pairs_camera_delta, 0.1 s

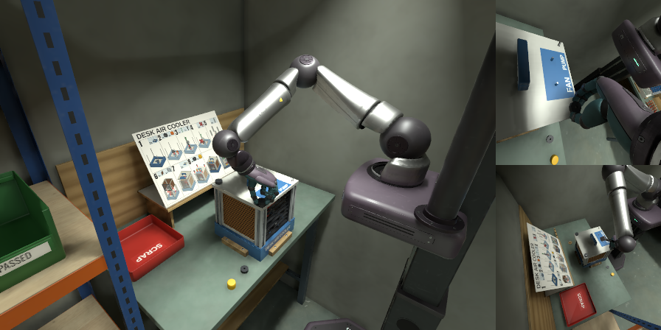R 45 112 846, -2 89 45, 98 -7 19, 19, tips 14 29 125, 24 64 126, 6 62 125, -10 43 56, -22 42 51. Base. Camera 735, 1 -89 -46

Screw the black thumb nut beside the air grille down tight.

position x=+0 y=-1 z=+0 rotation rx=-0.8 ry=+35.8 rz=+17.9 grip=-15 thumb thumb_x=+3 thumb_y=+18 thumb_z=-5 index index_x=-1 index_y=-8 index_z=-2 middle middle_x=+0 middle_y=-8 middle_z=-3 ring ring_x=+0 ring_y=-1 ring_z=+0 little little_x=+0 little_y=+0 little_z=+0 | base forward=+0 left=+0 turn_left=+0.0
